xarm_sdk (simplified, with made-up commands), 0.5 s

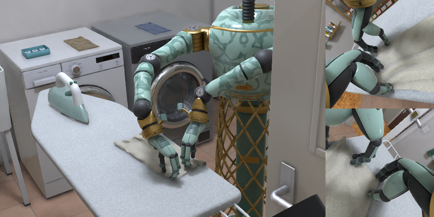R 532 -157 896, 5 0 -100, 54 84 3, 31, tips 12 18 104, 18 61 105, 3 61 105. L 450 -115 898, 0 0 -100, -100 9 0, 38, tips 12 -14 104, 18 -65 105, 3 -65 105. Camera 1613 223 1642, -85 -30 -42, -31 95 -6
right.set_servo_cartesian([531.9, -157.0, 895.7, 178.3, 2.5, 146.9])
right.set_gripper_position(329)
right.move_thumb(12.4, 17.6, 104.4)
right.move_index(17.8, 61.3, 105.3)
right.move_middle(3.5, 61.4, 105.2)
left.set_servo_cartesian([450.4, -114.9, 897.7, -179.8, 0.2, -95.3])
left.set_gripper_position(406)
left.move_thumb(12.3, -14.1, 104.3)
left.move_index(17.8, -64.8, 105.1)
left.move_middle(3.4, -65.4, 104.9)

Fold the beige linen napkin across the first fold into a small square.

right.set_servo_cartesian([530.5, -156.2, 888.2, 178.3, 2.5, 146.9])
right.set_gripper_position(335)
right.move_thumb(12.1, 17.0, 104.8)
right.move_index(17.8, 61.5, 105.3)
right.move_middle(3.5, 61.4, 104.8)
left.set_servo_cartesian([448.6, -113.8, 895.9, -179.7, 0.1, -95.3])
left.set_gripper_position(407)
left.move_thumb(12.1, -13.8, 104.5)
left.move_index(17.9, -65.0, 105.1)
left.move_middle(3.4, -65.2, 105.4)
